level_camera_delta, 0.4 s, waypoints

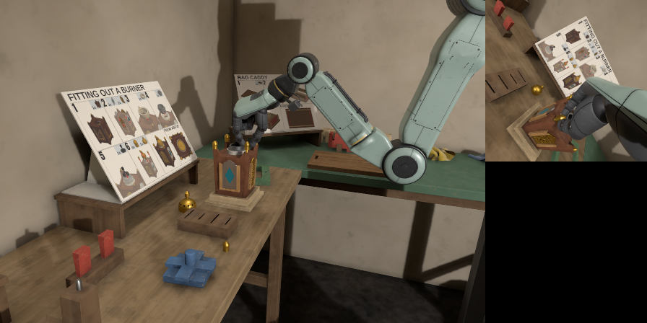R 19 244 989, -4 94 35, -99 -9 11, 1, tips 19 42 148, 22 69 150, 8 54 76, -13 52 68. Base. Camera 455, 1 30 96, 100 -2 0

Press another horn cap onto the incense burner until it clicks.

R501512501500500500499t504528489i506472487m500500500r500500500 B500500500
